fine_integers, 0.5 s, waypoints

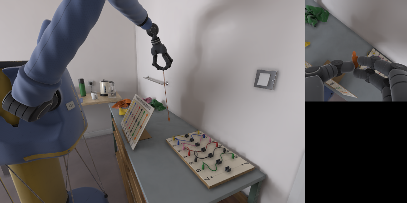R 739 124 485, 33 18 -93, 73 -67 13, 1, tips 0 -15 158, 15 12 160, -15 4 159. Base. Camera 519 -889 566, 13 95 -29, 99 -14 -1
73913,12359,48515,-27851,-12709,-5912,68,0,-1515,15847,1517,1168,16017,-1517,440,15908,0,0,0

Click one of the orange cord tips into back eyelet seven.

71988,-5524,49811,-29563,-9495,-6109,9,0,-1382,15750,1517,897,15893,-1517,405,15886,-8,-4,-2
